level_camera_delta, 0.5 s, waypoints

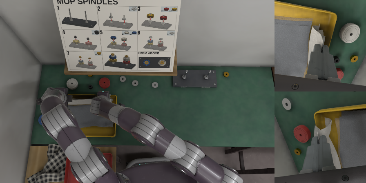R -159 1179 366, 1 91 42, -1 42 -91, 2. L -352 1179 363, 1 97 26, 1 -26 97, 2. Base. Camera 1287, 0 95 32, 100 1 0

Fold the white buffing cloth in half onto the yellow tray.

R500518475499500500502 L499518476492500501502 B500500500
